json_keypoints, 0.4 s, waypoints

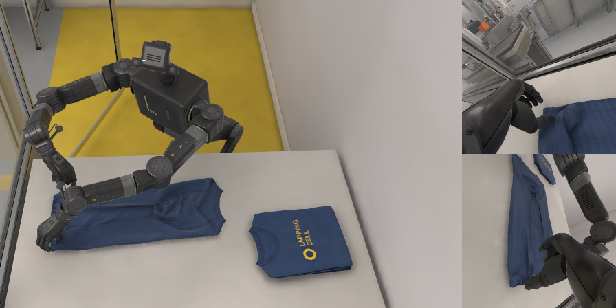R 575 -102 900, 25 3 -97, -14 99 0, 48, tips 15 3 127, 15 88 125, 6 44 74, -10 40 66, -22 39 60. L 759 16 850, 5 -2 -100, -92 38 -6, 27, tips 15 -27 124, 21 -68 125, 4 -70 125, -13 -69 122, -27 -72 109. Base. Camera 1244 970 2465, -57 -31 -76, -55 83 8
{"right": {"points": [545.3, -106.5, 1015.8, 580.0, -136.1, 899.7, 570.3, -68.7, 899.6], "thumb": [14.6, 2.7, 126.6], "index": [14.8, 88.1, 125.4], "middle": [6.1, 43.6, 74.3], "ring": [-9.9, 40.2, 66.1], "little": [-21.5, 39.3, 60.1]}, "left": {"points": [752.4, 18.8, 969.3, 737.2, 25.2, 848.2, 780.7, 7.5, 850.9], "thumb": [15.3, -26.8, 123.8], "index": [20.7, -68.1, 125.2], "middle": [4.1, -69.5, 125.2], "ring": [-12.8, -69.5, 121.8], "little": [-27.5, -71.6, 109.2]}, "base": [0.0, 0.0, 0.000]}

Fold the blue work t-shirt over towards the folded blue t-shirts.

{"right": {"points": [548.2, -119.7, 1004.3, 586.2, -139.3, 889.5, 580.7, -90.5, 889.8], "thumb": [15.0, 14.3, 124.0], "index": [15.0, 69.4, 125.2], "middle": [6.5, 43.1, 74.2], "ring": [-10.1, 39.6, 66.6], "little": [-21.3, 39.3, 60.0]}, "left": {"points": [759.0, 18.3, 969.5, 740.9, 25.7, 848.6, 785.9, 8.1, 850.5], "thumb": [14.8, -24.8, 124.2], "index": [21.2, -68.9, 125.1], "middle": [4.1, -67.9, 124.5], "ring": [-12.8, -68.7, 121.8], "little": [-27.5, -70.8, 109.2]}, "base": [0.2, 0.0, 0.000]}
